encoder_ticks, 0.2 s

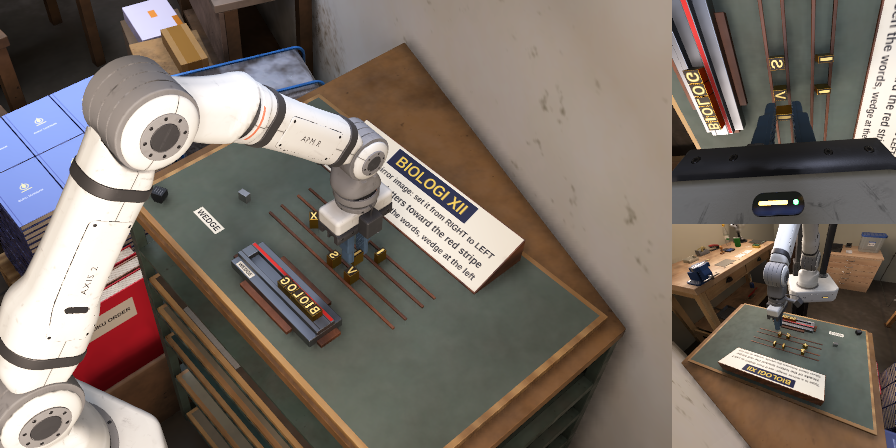R joints 26 29 103 0 47 88, 537 -229 90, 1 0 -100, 91 -41 1, 19. Torso joints 485. Camera -234 -567 1092, 60 29 -75, 44 -90 0
2341,2380,3224,2050,2580,3053,19,485

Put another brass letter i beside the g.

2299,2309,3337,2052,2541,3094,0,485
